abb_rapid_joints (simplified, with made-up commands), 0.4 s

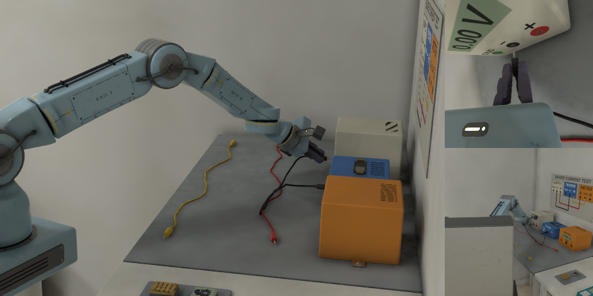R joints 24 65 0 62 -95 15 -38, 787 -374 840, 62 -53 -58, -77 -28 -57, 10. Torso joints 468. Base. Camera -850 -1083 1417, 82 50 -30, 52 -85 1
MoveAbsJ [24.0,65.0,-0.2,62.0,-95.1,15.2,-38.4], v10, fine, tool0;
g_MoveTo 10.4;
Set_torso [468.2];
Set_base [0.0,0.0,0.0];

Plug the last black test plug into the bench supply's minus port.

MoveAbsJ [25.7,66.3,2.0,59.0,-90.3,15.8,-45.8], v30, fine, tool0;
g_MoveTo 0.3;
